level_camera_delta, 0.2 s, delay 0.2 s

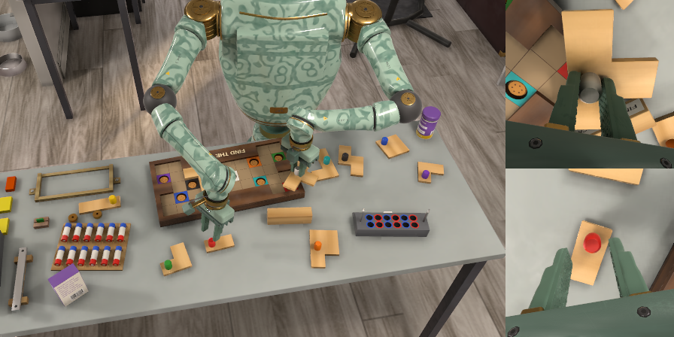R -112 1251 829, -14 98 -14, -72 0 69, 38. L 148 1231 1046, 1 100 0, 74 0 -68, 20. Base. Camera 2195, 0 76 65, 100 -1 0

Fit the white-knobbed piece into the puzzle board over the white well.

R500500500 L403500516499460500480 B500500500
